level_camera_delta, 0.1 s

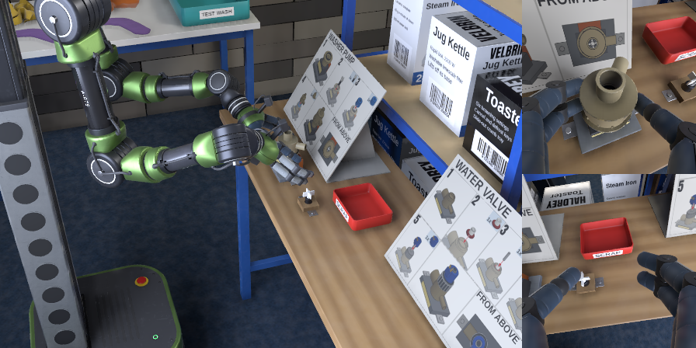R 86 877 1264, 77 62 18, 23 0 -97, 60, tips 0 -40 145, 12 38 146, -12 38 146. L 59 959 1502, 80 60 -9, -11 1 -99, 48, tips 0 32 144, 12 -33 147, -12 -33 146. Base. Camera 1904, -1 58 82, 100 1 0

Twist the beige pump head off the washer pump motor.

R500500500500500500501t500500500i500500500m500500500 L499499500499475499485t500469488i500528492m500528492 B500500500
